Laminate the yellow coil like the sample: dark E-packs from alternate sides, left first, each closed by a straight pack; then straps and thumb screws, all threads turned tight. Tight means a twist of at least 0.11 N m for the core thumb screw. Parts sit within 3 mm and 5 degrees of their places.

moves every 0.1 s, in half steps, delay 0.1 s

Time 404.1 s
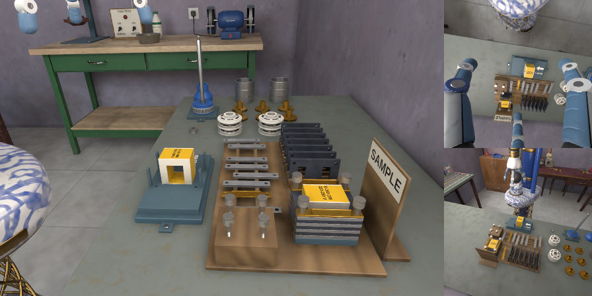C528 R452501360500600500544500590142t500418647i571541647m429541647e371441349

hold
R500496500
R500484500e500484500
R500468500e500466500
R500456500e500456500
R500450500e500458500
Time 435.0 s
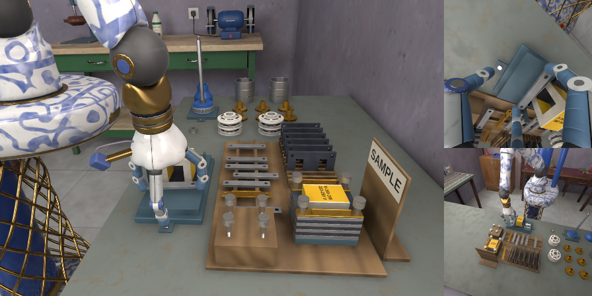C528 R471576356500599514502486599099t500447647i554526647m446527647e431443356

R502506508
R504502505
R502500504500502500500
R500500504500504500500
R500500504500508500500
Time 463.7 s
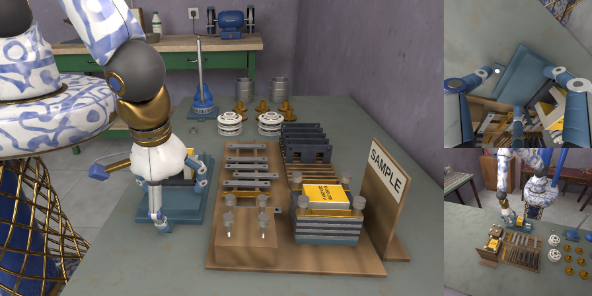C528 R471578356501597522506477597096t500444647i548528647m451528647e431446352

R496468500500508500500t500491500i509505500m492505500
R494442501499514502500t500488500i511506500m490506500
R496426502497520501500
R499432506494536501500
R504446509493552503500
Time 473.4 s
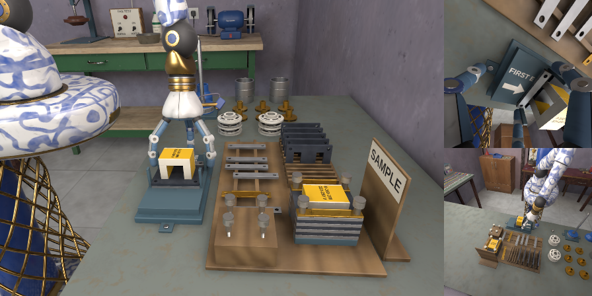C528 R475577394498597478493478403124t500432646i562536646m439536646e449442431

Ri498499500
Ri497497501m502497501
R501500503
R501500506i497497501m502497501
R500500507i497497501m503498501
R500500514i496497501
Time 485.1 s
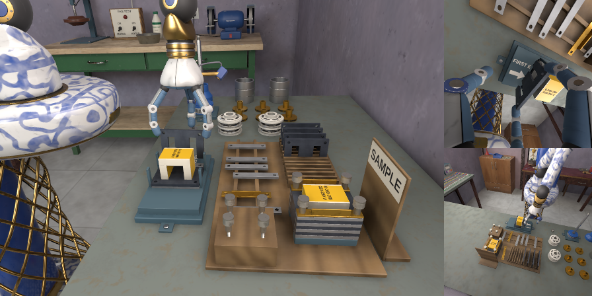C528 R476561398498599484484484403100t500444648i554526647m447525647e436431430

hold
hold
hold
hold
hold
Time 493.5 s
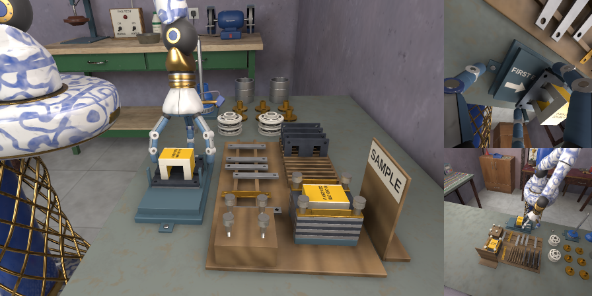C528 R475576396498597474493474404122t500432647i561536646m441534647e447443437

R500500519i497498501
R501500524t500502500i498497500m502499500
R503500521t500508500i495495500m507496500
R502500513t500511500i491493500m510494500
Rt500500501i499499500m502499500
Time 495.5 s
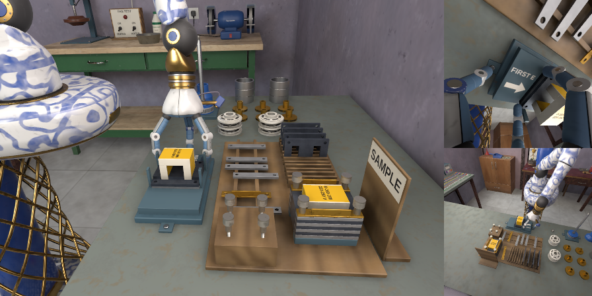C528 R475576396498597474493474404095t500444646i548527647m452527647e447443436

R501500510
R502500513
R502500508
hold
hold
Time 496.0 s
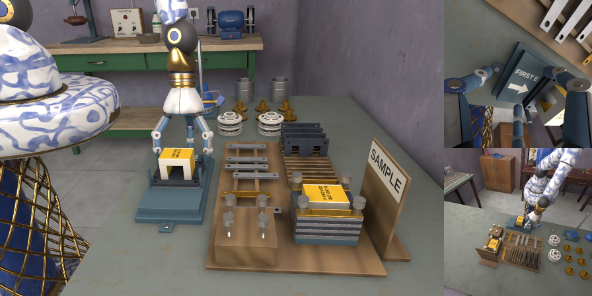C528 R475576398498597474492474404096t500444646i548528647m451528647e446444438

R504486500502490501500t500497500i503502500m497502500
R510468499503480499500t500492500i508504500m493505500
R517446496504468500500t500488500i511506500m490506500
R525428494508454503500
R524426491511442502500
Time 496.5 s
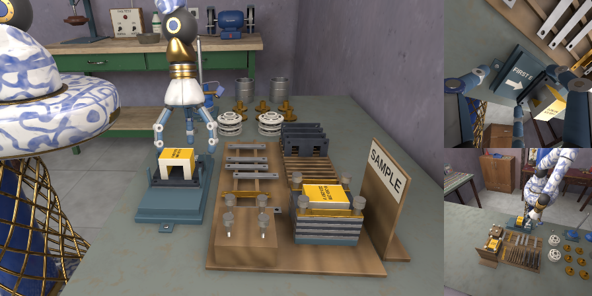C528 R478567398502597477512477403114t500435647i557532647m444532647e440434431

R522432488512432503500
R513454487510424506500
R506476483512418507500
R504486479513410510500
R504490474510406514500
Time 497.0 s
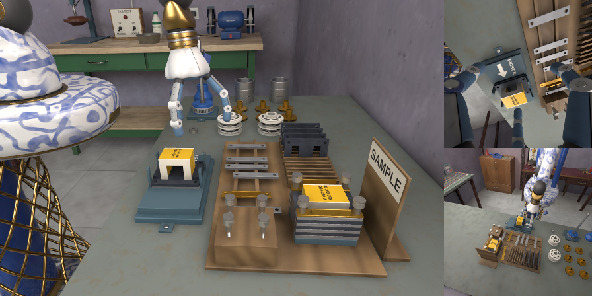C528 R482554394508599492573489433121t500431647i559534647m441534647e433425409

R506494475508406514500
R511496474505408515500
R517496473502408515500
R520496475499408516500
R526498476496408514500
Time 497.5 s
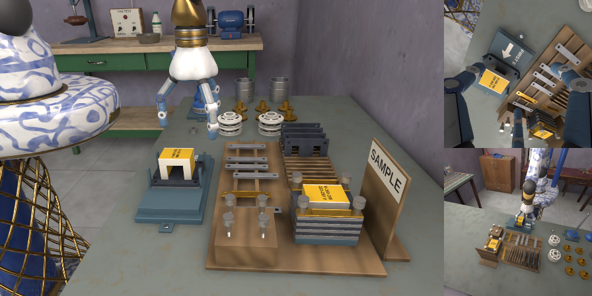C528 R485553387496600499599504516121t500431647i560534647m441534647e437428397

R530498479494408513500
R533498481491408511500
R537504486489410510500
R547522489489418507500
R556540493488430504500
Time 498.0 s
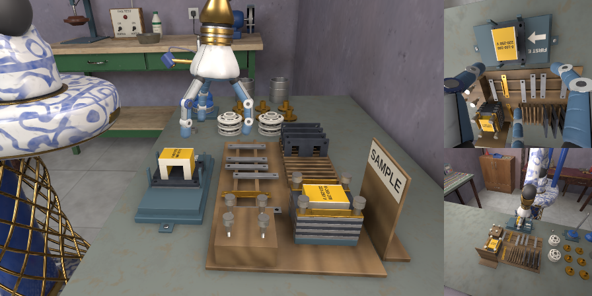C528 R494553381490598485551518584121t500431647i560534647m441534647e445434395

R560554495489442503500
R554560496493454500500
R539548498496470500500
R522532499497482498500
R509516501
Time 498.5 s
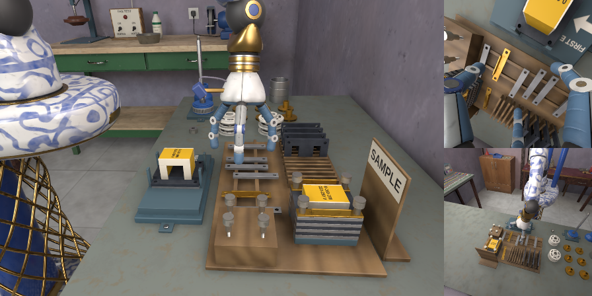C528 R507567380496597475509525596121t500431647i560534647m441534647e456445396

hold
hold
hold
hold
R503512499
R503524499
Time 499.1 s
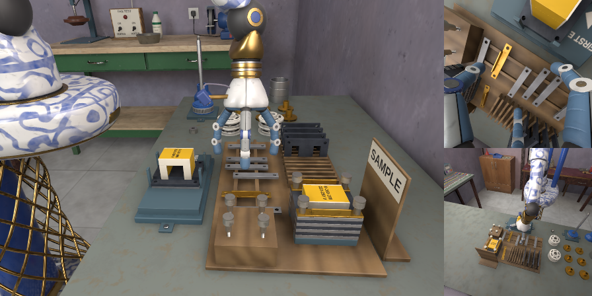C528 R508568380498597474508526596121t500431647i560534647m441534647e457446396

R503536499
R503542499
R502534501498500499500
R502522501t500504500i499500500m502499500
R500508500t500510500i494497500m507496500
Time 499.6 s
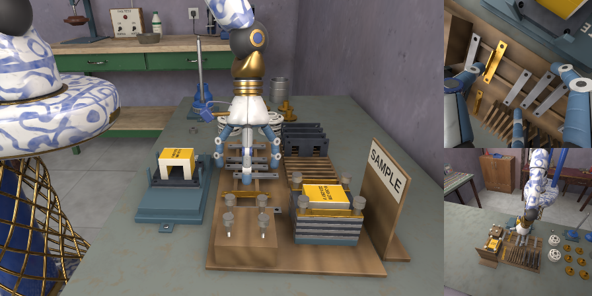C528 R509577380498596474507526596121t500432647i560534647m441534647e461452397

Rt500511500i491495500m509495500
R500500500498500499500i491495500m504498500
Rt500496500i500501500m501500500
Rt500496501i496499501m506498501
Rt500501501i491496501m511494501
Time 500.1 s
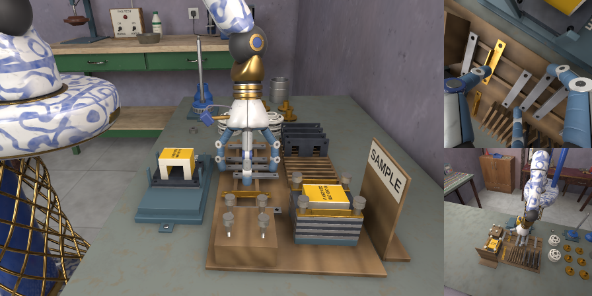C528 R509578380499596473508527596108t500440647i555531647m445531647e461452398

R500500500499500502500t500506501i488494501m513493501
Rt500506500m512494500
hold
R498498499
hold
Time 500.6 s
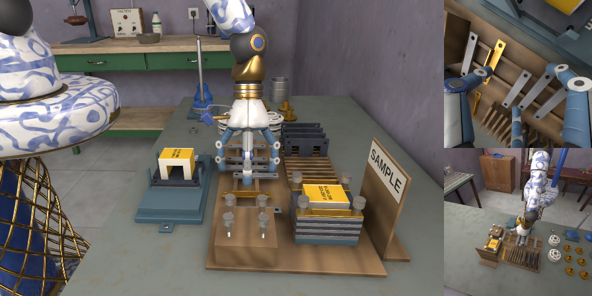C528 R509578380498596472508528596101t500444647i555528647m448526647e462453398

hold
hold
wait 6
R500496500
R500490500
R500474500
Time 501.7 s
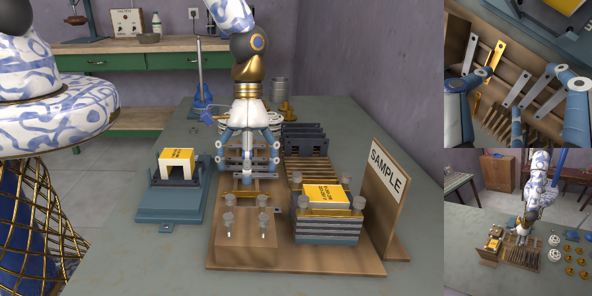C528 R509578380498596472508528596101t500444647i555528647m448526647e461452398

R500458500501500498500
R498438499503500499500
R493426496504500500500
R481430486509498501500
R468442475514498500500
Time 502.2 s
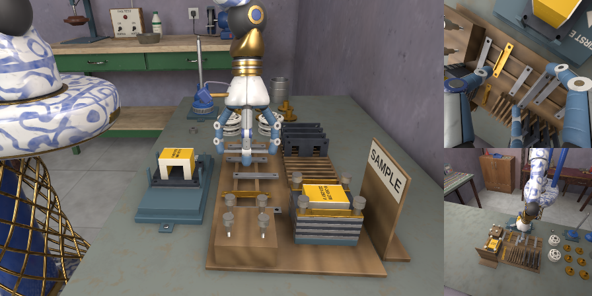C528 R508563379499597475507525597101t500444647i555528647m448526647e452441394

R449464461522498499500
R433484449527498498500
R424498441532496498500
R416506438533496500500
R416510438533496500500
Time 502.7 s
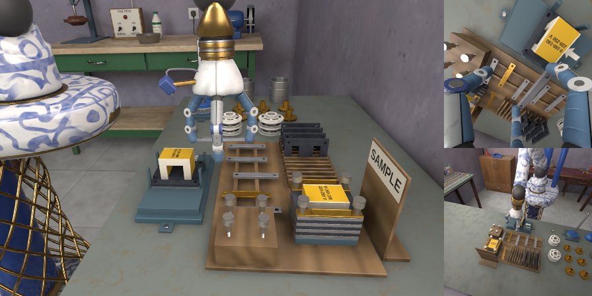C528 R494556369500600495505505600101t500444647i555528647m448526647e439433379

R419512440532496498500
R435526450529498499500
R448542463523498500500
R468554475514498500500
R484558488507498500500
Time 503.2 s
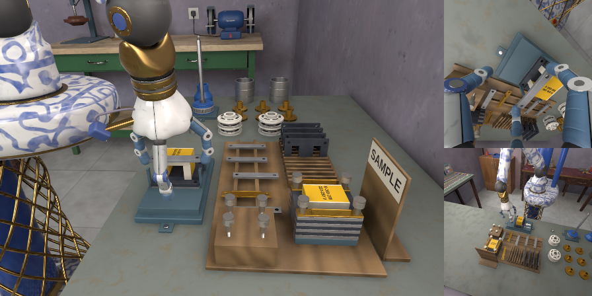C528 R474563355501598522502478598101t500444647i555528647m448525647e424438356

R493546496503500502500
R498530499
R500516500500500500500
hold
hold
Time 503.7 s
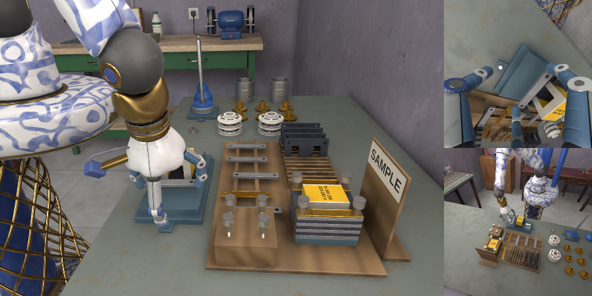C528 R471574354500597526501474597101t500444647i555528647m448525647e427446349

hold
hold
hold
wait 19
R500502507
R500504512
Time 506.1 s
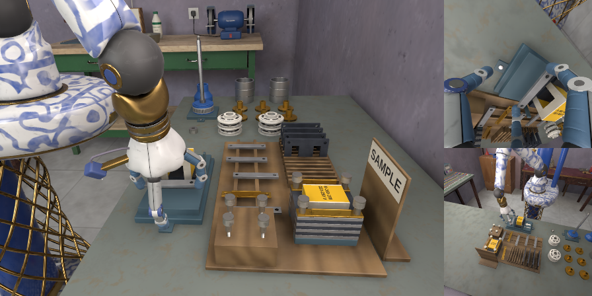C528 R471574354501597526501474597101t500444647i555528647m448525647e427446349

R500506514500498500500
R502506513
R503504507
R505502503
R503500502500502500500
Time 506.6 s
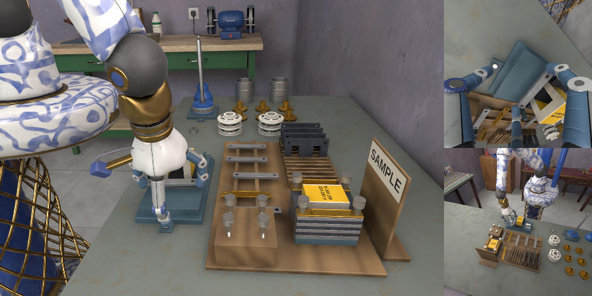C528 R472576357500597526501474597101t500444647i555528647m448525647e428446350

R500498504500504500500
R499498506500508500500
R499500506500508500500
R498502503500506500500
R496504502
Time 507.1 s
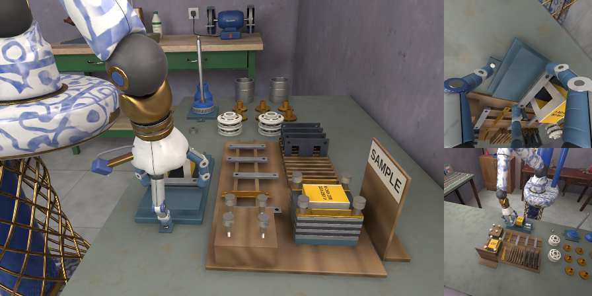C528 R472576358502597525505475597101t500444647i555528647m448525647e429446350

hold
R500500500
hold
hold
hold
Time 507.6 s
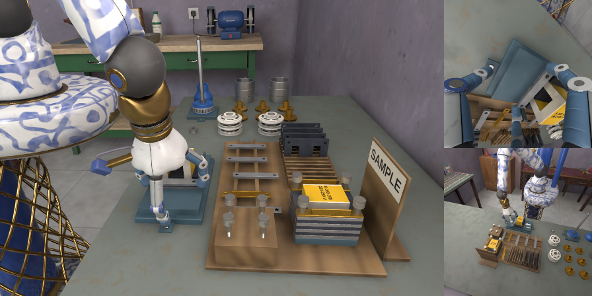C528 R472576358502597525506474596101t500444647i555528647m448525647e429446350

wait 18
Rm511498500
Rt500498500i490498500m509499500
Rt500494500i496501500m502503500
Rt500489500i502505500m495507500
Rt500490499i504506499m494508499
Rt500493499i504506499m494508499
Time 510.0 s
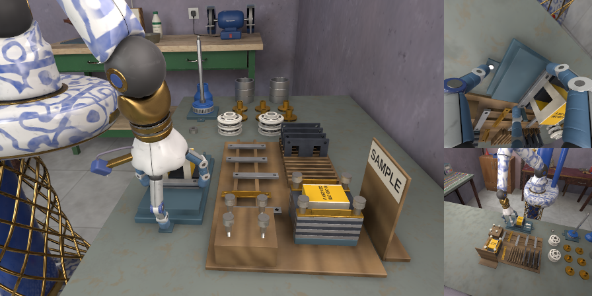C528 R472576358502597525506475596110t500437647i556529647m445529647e429446350

Ri504506499
Ri503506499m497505500
Ri502505499m499503500
hold
Ri500503500m502498500
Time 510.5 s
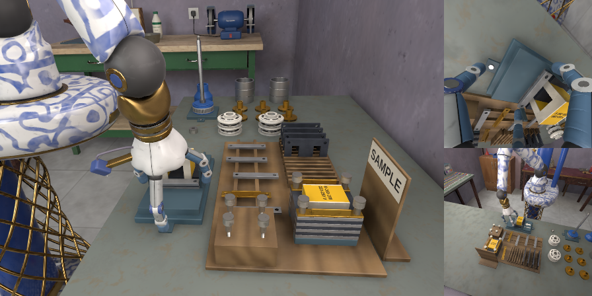C528 R472576358502597526506474596124t500432646i561536646m439537646e429446350

hold
R499500497i498501501
R500500496i497499501
R499500494i497498501m502499501
R499500490i496497501
R499502483t500499500i499498501
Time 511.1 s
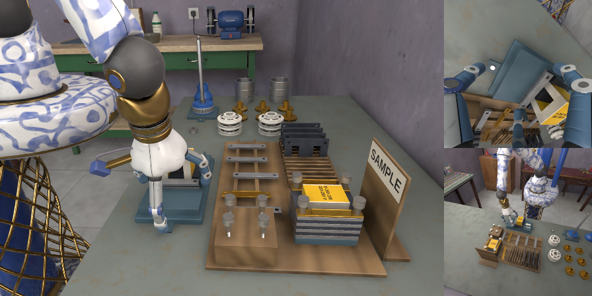C528 R472576357502597525506474596121t500432646i560536647m441534647e428446349

R497504482t500505500i501499500m506497500
R497504486t500511500m510494500
R499504494
R499502502t500508500m504498500
R500500504t500495500i497498500m501499500
